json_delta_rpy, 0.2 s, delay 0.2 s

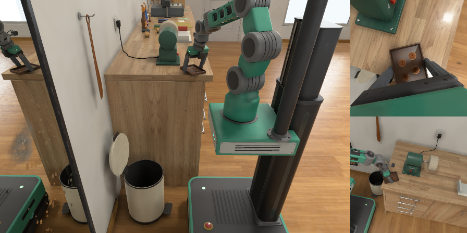R 242 -425 927, 16 -29 -94, -88 -48 0, 100. Camera 343 914 1432, 0 -85 -53, -100 0 1

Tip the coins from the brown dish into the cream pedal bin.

{"arm": {"position": {"x": 0.0, "y": 1.1, "z": 10.0}, "grip": 0.82}}
